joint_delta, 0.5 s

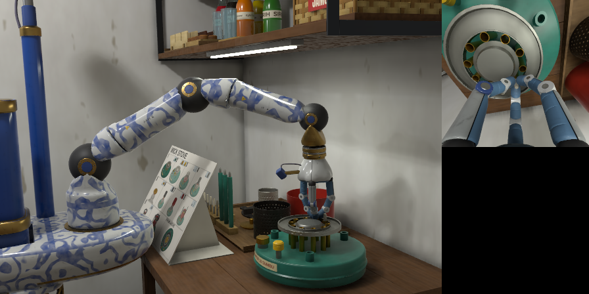R joints 17 53 -28 59 25 72 -88, 588 -295 136, 3 1 -100, 69 72 3, 3, tips 0 -8 146, 9 5 147, -8 5 147. Torso joints 533. Base. Camera -107 -1376 500, 37 92 -14, 93 -38 -3

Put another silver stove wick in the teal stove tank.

R500500500499500501501510t500494500i505504500m494503500 B500500500
